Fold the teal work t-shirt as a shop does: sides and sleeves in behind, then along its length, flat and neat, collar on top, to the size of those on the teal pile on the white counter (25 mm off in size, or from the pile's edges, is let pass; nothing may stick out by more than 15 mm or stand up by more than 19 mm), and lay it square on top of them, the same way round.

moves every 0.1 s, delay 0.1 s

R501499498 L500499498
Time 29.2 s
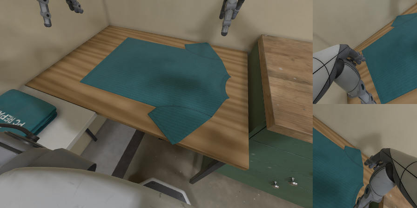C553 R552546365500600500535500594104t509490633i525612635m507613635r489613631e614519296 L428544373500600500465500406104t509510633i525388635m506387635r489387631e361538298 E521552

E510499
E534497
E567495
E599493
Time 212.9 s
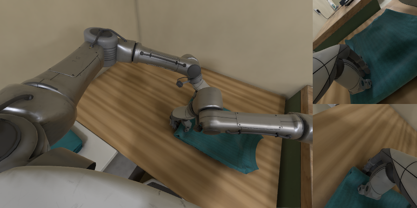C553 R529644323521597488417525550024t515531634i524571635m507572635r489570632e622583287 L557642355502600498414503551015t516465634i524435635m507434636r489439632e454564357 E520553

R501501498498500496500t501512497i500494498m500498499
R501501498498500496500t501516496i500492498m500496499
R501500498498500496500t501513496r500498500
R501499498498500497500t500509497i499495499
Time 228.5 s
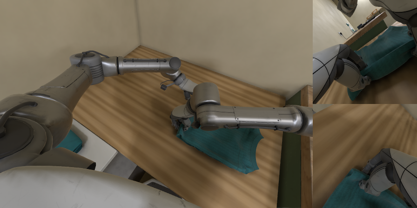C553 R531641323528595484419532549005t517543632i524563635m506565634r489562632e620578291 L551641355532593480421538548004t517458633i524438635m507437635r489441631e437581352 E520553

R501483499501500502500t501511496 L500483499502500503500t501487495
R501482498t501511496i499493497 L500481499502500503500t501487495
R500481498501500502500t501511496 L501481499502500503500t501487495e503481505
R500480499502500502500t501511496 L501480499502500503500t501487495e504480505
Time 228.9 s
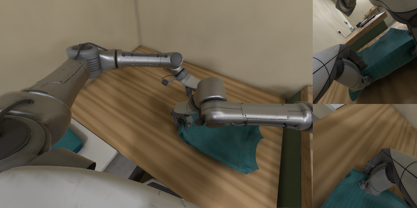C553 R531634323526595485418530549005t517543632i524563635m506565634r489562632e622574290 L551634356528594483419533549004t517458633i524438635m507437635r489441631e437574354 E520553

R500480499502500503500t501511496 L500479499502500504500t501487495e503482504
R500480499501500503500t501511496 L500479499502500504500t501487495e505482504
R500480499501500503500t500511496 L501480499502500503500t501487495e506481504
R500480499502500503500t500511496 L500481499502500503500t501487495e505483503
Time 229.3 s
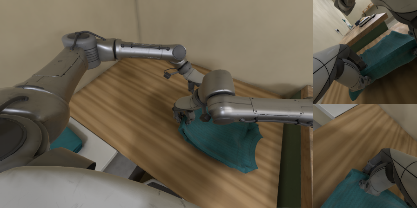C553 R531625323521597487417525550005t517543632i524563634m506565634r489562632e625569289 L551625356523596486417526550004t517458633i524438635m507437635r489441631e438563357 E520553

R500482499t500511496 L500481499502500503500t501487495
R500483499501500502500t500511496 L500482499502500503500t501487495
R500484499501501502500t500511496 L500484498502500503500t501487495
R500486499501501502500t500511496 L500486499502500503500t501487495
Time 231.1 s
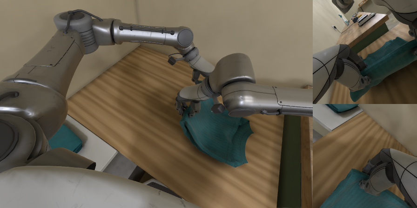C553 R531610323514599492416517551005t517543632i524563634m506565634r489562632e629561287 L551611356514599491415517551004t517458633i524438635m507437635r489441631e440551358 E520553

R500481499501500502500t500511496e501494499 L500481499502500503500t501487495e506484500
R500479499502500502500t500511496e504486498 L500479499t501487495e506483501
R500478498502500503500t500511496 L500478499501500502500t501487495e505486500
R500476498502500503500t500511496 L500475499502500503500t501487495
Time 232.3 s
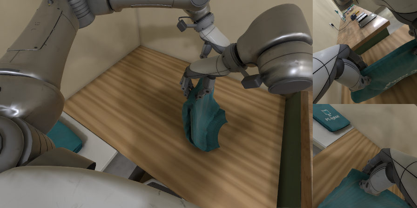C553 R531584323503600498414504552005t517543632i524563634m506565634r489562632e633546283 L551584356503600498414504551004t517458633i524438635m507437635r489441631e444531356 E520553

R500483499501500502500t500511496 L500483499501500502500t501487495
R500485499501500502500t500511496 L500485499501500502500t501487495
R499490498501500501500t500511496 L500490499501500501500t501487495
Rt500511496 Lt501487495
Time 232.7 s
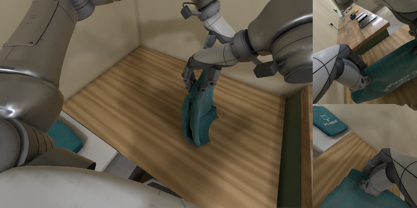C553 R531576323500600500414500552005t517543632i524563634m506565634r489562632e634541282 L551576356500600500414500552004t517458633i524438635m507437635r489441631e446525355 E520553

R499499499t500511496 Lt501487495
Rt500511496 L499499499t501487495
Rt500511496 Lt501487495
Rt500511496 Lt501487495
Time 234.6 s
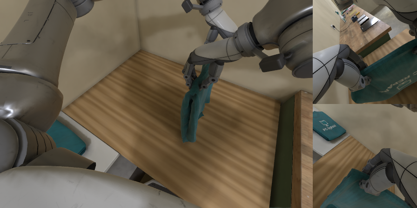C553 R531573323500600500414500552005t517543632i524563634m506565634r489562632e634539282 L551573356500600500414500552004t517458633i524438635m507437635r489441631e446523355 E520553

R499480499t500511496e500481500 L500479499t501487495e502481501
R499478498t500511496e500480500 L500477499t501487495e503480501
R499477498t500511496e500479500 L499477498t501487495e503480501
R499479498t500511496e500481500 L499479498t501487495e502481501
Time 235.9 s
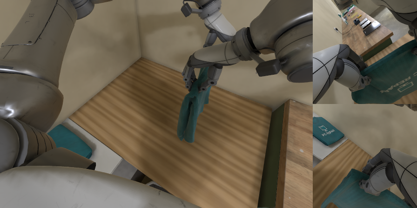C553 R531576323500600500414500552005t517543632i524563634m506565634r489562632e634541282 L551576356500600500414500552004t517458633i524438635m507437635r489441631e445525355 E520553

R499499499t500511496 Lt501487495 B499500511
Rt500511496 Lt501487495 B498501519
Rt500511496 L498498499t501487495 B496501528
Rt500511496 Lt501487495 B495501537
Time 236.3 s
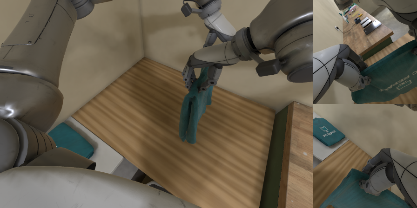C553 R530576323500600500414500552005t518543632i524563634m506565634r489562632e633541283 L551576356500600500414500552004t517458633i524438635m507437635r489441631e443525354 E520553

Rt500511496 Lt501487495 B495501545
Rt500511496 Lt501487495 B494501552
Rt500511496 Lt501487495 B493501559
Rt500511496 Lt501487495 B492501565
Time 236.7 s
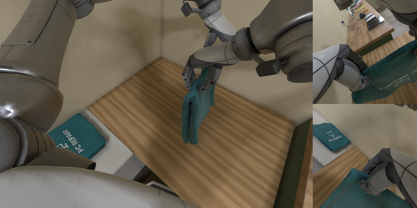C553 R531576323500600500414500552005t518543632i524563634m506565634r489562632e632541284 L551576356500600500414500552004t517458633i524438635m507437635r489441631e442525353 E520553

Rt500511496i500492498 Lt501487495 B492501570
Rt500511496 Lt501487495 B492502575
Rt500511496 Lt501487495 B491502578
Rt500511496m500497499r500498499 Lt501487495 B490502580
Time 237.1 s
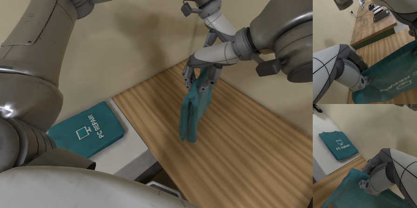C553 R531576323500600500414500552005t517543632i525563635m506565634r489562632e632541285 L551576356500600500414500552004t517458633i524438635m507437635r489441631e441525353 E520553

Rt501511496 Lt501487495 B490501582
Rt501511496 Lt501487495 B491501583
Rt501511496 Lt501487495 B491501582
Rt501511496 Lt501487495 B491502580
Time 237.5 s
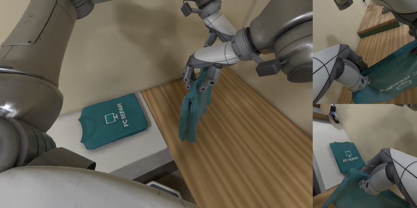C553 R531576322500600500414500552005t517543632i525563635m506565634r489562632e634541281 L551575356500600500414500552004t517458633i524438635m507437635r489441631e445525355 E520553

Rt501511496 Lt501487495 B491502578
Rt501511496 Lt501487495 B491502574
Rt501511496 Lt501487495 B492501570
Rt501511496 Lt501487495 B492501565
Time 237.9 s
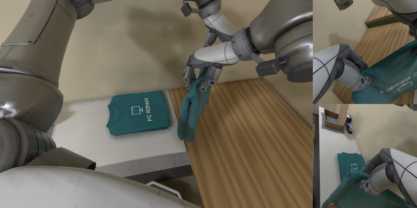C553 R531576322500600500414500552005t517543632i525563635m506565634r489562632e634541281 L551576356500600500414500552004t517458633i524438635m507437635r489441631e445525355 E520553

Rt501511496 Lt501487495 B493501559
Rt501511496 Lt501487495 B494501552
Rt501511496 Lt501487495 B495501544
Rt501511496 Lt501487495 B496501536
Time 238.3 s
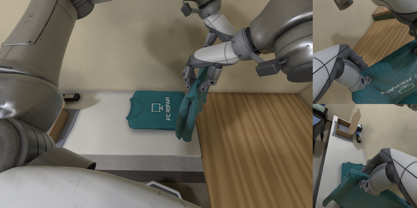C553 R531576323500600500414500552005t517543632i525563635m506565634r489562632e635541282 L551575356500600500414500552004t517458633i524438635m507437635r489441631e446525355 E520553

Rt501511496 Lt501487495 B497501528
Rt501511496 Lt501487495 B498501519
Rt501511496 Lt501487495 B499500510
Rt501511496 Lt501487495
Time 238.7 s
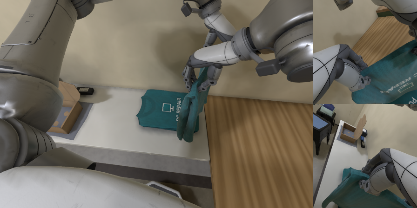C553 R531576323500600500414500552005t517543632i525563635m506565634r489562632e635541282 L551576356500600500414500552004t517458633i524438635m507437635r489441631e446525355 E520553

Rt501511496 Lt501487495
Rt501511496 Lt501487495
Rt501511496 Lt501487495
Rt501511496 Lt501487495
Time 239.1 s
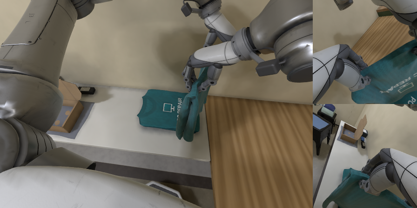C553 R531576323500600500414500552005t517543632i525563635m506565634r489562632e634541282 L551576356500600500414500552004t517458633i524438635m507437635r489441631e445525355 E520553

Rt501511496 Lt501487495
Rt501511496 Lt501487495
Rt501511496 Lt501487495
Rt501511496 Lt501487495
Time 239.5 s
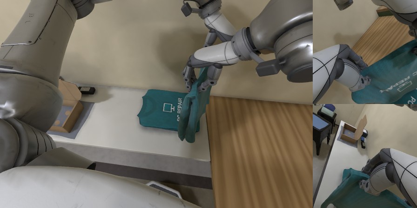C553 R531576323500600500414500552005t517543632i525563635m506565634r489562632e634541282 L551575356500600500414500552004t517458633i524438635m507437635r489441631e445525355 E520553

Rt501511496 Lt501487495
Rt501511496 Lt501487495
Rt501511496 Lt501487495
Rt501511496 Lt501487495
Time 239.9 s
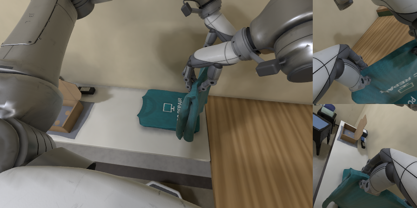C553 R531576323500600500414500552005t517543632i525563635m506565634r489562632e634541282 L551576356500600500414500552004t517458633i524438635m507437635r489441631e445525355 E520553

Rt501511496 Lt501487495
Rt501511496 Lt501487495
Rt501511496 Lt501487495
Rt501511496 Lt501487495
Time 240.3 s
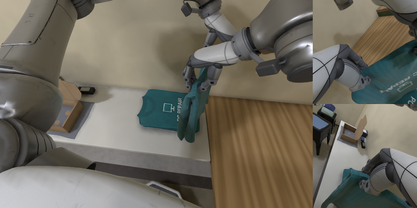C553 R531576323500600500414500552005t517543632i525563635m506565634r489562632e634541282 L551576356500600500414500552004t517458633i524438635m507437635r489441631e445525355 E520553

Rt501511496 Lt501487495
Rt501511496 Lt501487495
Rt501511496 Lt501487495
Rt501511496 Lt501487495
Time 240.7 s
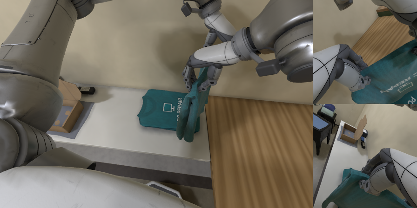C553 R531576323500600500414500552005t517543632i525563635m506565634r489562632e634541282 L551575356500600500414500552004t517458633i524438635m507437635r489441631e445525355 E520553

Rt501511496 Lt501487495
Rt501511496 Lt501487495
Rt501511496 Lt501487495
Rt501511496 Lt501487495
R498499499t501511496 L498499500t501487495
R497499501t501511496 L495499502t501487495
R495499502t501511496 L493499503501499500500t501487495
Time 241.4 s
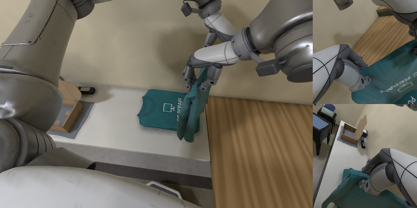C553 R530576323500600500414500552005t517543632i525563635m506565634r489562632e634541282 L551576356500600500414500552004t517458633i524438635m507437635r489441631e445525355 E520553

R493499503500499500500t501511496 L491499505t501487495
R491499504501498500500t501511496 L489499506501498499500t501487495
R491499505501497500500t501511496 L488499507501497499500t501487495
R490499506500497499500t501511496 L487499507t501487495
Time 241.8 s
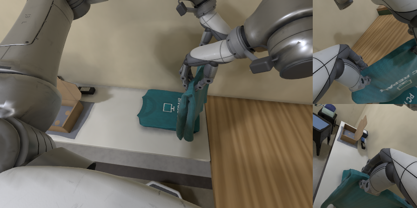C553 R528576324500600500414500550005t517543632i525563635m506565634r489562632e632541284 L548576358500600501413500550004t517458633i524438635m507437635r489441631e442525355 E520553

R489499507500497500500t501511496 L485499508501497500500t501487495
R488499507501497500500t501511496 L484499509501497499500t501487495
R486499507501497500500t501511496 L483499510501497499500t501487495e487499498
R485499508501497500500t501511496 L482499510501496500500t501487495
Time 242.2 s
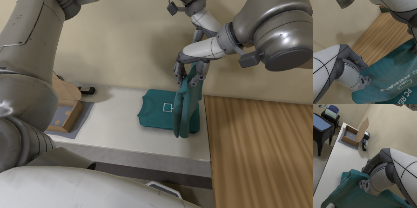C553 R523576328500600501411500546005t517543632i525563635m506565634r489562632e627542290 L541576363502600502411500546004t517458633i524438635m507437635r489441631e434525354 E520553

R485499509501496500500t501511496 L480498511502496500500t501487495
R484499509501496500500t501511496 L479499511502496499500t501487495
R483499509500496500500t501511496 L478499511501496499500t501487495
R482499509500496500500t501511496 L477499512501496500500t501487495
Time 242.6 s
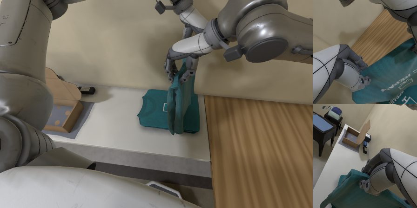C553 R517576332500600501409500541005t517543632i525563635m506565634r489562632e622542294 L534576368502600505409500541004t517458633i524438635m507437635r489441631e427525352 E520553

R482499510501496500500t501511496 L476499512502496500500t501487495
R481499510501496500500t501511496 L476499511502496500500t501487495e482499494
R480499509501496500500t501511496 L475499511502496499500t501487495e481499493
R479499509501496500500t501511496 L475498511502496499500t501487495e482500493
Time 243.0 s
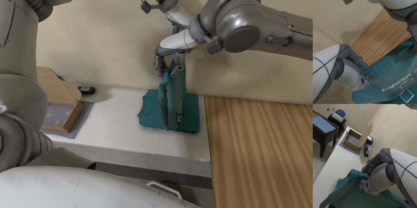C553 R508576338501600501406500535005t517543632i525563635m506565634r489562632e612542302 L522576374503600507406500535004t517458633i524438635m507437635r489441631e416525349 E520553

R479499509501496500500t501511496 L474499511502496500500t501487495
R478499508501496500500t501511496 L473499511502496500500t501487495
R478499508501496500500t501511496 L472499510501496500500t501487495
R477499508501496500500t501512496 L472499509501496500500t501487495
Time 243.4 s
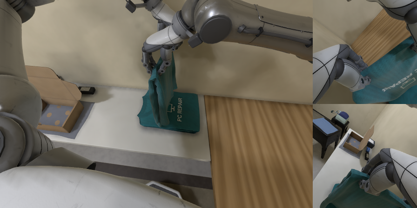C553 R499576342501600502404500529005t517543632i525563635m506565634r489562632e603541308 L510576380503599510404500529004t517458633i524438635m507437635r489441631e406525344 E520553

R477499507501496500500t501512496 L472499508502496500500t501487495
R476499506501497500500t501512496 L471499508502496500500t501487495e482499489
R476500506501497500500t501512496i499492497m500496499r500498500 L471499508502496500500t501487495e483498489
R476500507501496501500t501512496 L471500508502497500500t501487495e484499489
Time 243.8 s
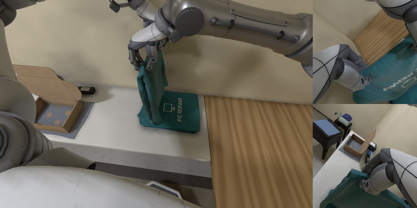C553 R488576346501600503403501524004t517543633i525563635m506565634r489562632e593541312 L497576384503599512403500523004t517458633i524438635m507437635r489441631e398525339 E520553

R475501507501496501500t501512496i499491497 L471501508502497500500t501487495
R475501506501497500500t501512495 L471502507501496500500t501487495
R476501505501497500500t501512495r500498499 L471501506501496500500t501487495
R476501505502497500500t501512495i498491497 L472501506501497500500t501487495
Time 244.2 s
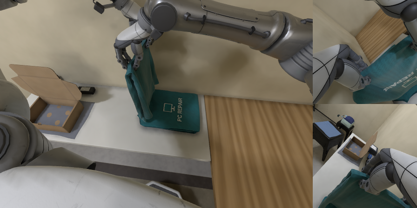C553 R477577350501600503402501519004t517543633i525563635m506564635r489561632e582541315 L485577388503599514402500518004t517458633i524438635m507437635r489441631e390525333 E520553

R476502505501497501500t501512496 L473502505501498500500t501487495
R477502504501498501500t501513496 L474502505502498501500t501487495
R478502504501498500500t501513496 L475502505501498501500t501487495
R479502503501498500500t501513495 L476502504501498500500t501487495
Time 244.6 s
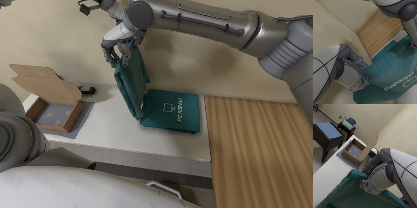C553 R467578352501600504401500515004t517543633i524563635m506564635r489561632e571542317 L473578391502599516401500515004t517458633i524438635m507437635r489441631e384526328 E520553

R480503502t501513495i499490497m500496499r500498499e478499502 L478503503501498500500t501487495
R481503502501499501500t501513495 L479503502t501487495
R482504502t501513495 L481503502t501487495e495499494
R483505502501499500500t501513495m500495498r500497500 L482505502500499500500t501487495
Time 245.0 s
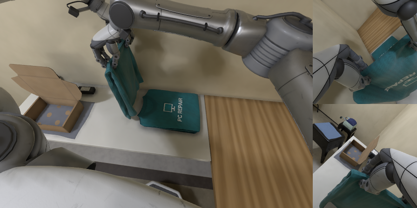C553 R458580354501600505401500513004t517543633i525563635m506564635r489561632e563541318 L463580393502599517401500513004t517458633i524438635m507437635r489441631e381526324 E520553

R484506501t501514495 L483506502t501487495
R485507501t501514495 L484507501501499500500t501487495
R486507500t501514495 L486507501t501487495
R488506500t501514495 L487506501t501487495
